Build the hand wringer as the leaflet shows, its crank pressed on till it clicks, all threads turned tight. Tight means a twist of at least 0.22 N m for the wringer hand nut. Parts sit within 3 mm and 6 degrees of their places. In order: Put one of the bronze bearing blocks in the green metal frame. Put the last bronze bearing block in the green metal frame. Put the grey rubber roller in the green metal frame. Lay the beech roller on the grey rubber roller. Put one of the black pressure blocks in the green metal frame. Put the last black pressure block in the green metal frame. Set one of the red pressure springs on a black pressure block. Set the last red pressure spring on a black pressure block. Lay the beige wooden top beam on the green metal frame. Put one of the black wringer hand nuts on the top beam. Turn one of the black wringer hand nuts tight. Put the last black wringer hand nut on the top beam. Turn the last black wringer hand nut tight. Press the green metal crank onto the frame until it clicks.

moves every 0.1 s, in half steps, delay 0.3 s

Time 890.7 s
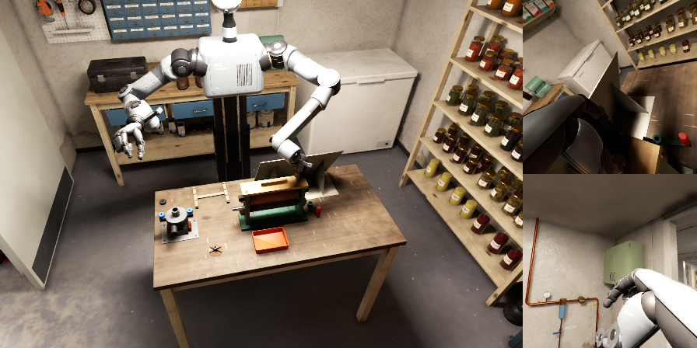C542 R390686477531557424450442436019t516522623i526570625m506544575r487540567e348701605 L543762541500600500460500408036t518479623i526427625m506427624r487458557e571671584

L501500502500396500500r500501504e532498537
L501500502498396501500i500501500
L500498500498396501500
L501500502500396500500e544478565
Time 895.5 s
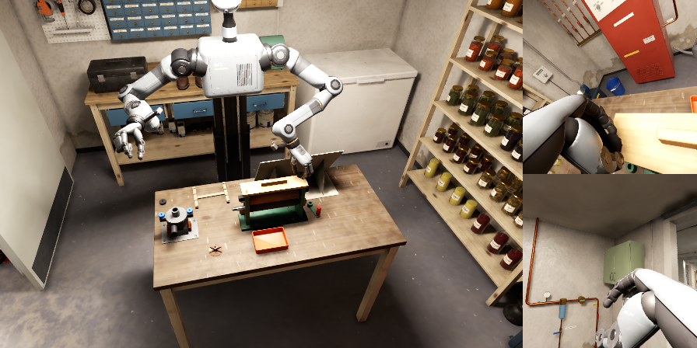C542 R390687477531557424450442436019t516522623i526570625m506544575r487540567e348701605 L543762541500600500422500562026t517474623i525432624m506430624r487459565e583698623

L501498496499604503500t501483496i499507499r500500497
L499500496501602502500t501482495i500507498m500508497r500500497
L499500496501592502500
L498500494501580502500t501483495i500505498m500507498r500499497e505438471
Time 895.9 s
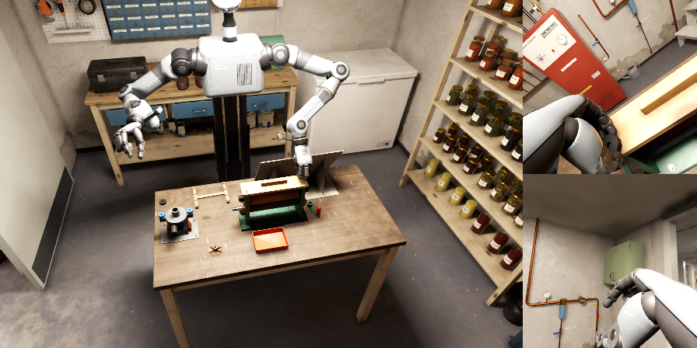C542 R390686478531557424450442436019t516522623i526570625m506544575r487540567e348701606 L543762541500600501481499598024t518474623i525434624m506432624r487459561e590683632

L498498494499570503500t500484496i500504499m500506499
R497502497 L497498492499556503500
L497498492498544501500t500483495m500506498r500499499
L499498490500538500500
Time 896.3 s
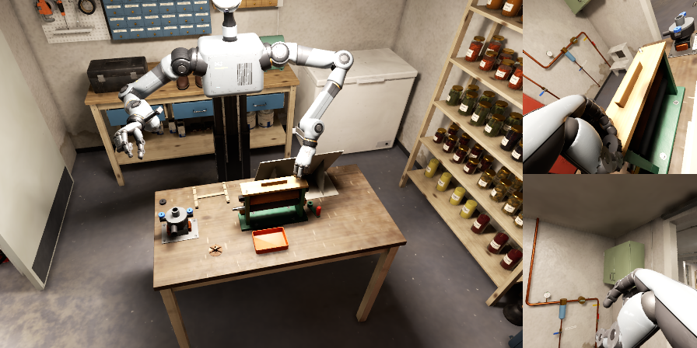C542 R391686478531557424450442436019t516522623i526570625m506544575r487540567e349701606 L543762542500600501544499590024t517475623i525435624m506433624r487459558e592669630

L499498490500536500500t500484496i500503499m500504498r500499499e490470459
L497498491500538500500t500485496e495496479
L497498491500550500500t500484496e500532487
Re502498499 L497498491500566500500t500482495m500505498e497548484
